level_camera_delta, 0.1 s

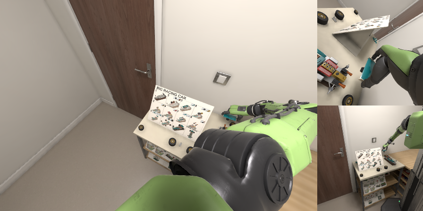R 484 674 432, 12 96 24, -89 0 46, 54, tips 15 0 125, 15 93 126, 6 45 63, -11 43 56. Base. Head -38 52. Camera 848, 0 79 61, 100 0 0

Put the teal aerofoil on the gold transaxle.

R514511474500501499485t501521501i501480501m500500500r500500500 B500500500
